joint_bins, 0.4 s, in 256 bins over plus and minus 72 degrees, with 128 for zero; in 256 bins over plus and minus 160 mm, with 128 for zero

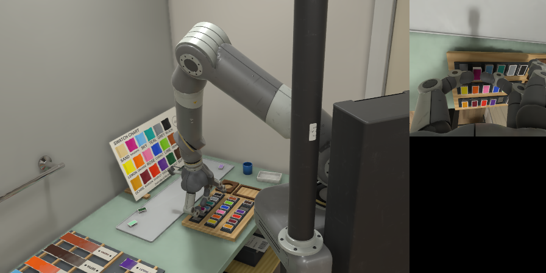R joints -62 47 -34 116 33 31 39, 480 232 43, 9 -9 -99, 69 -72 13, 11, tips 0 -20 158, 30 111 168, 0 15 160, -30 111 167. Torso joints 771. Base. Camera -659 500 843, 88 -23 -41, -28 -96 -6

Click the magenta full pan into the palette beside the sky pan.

128 129 128 128 129 127 129 0 128 130 128 128 128 128 128 125 128 128 128 128 128 128 128 128
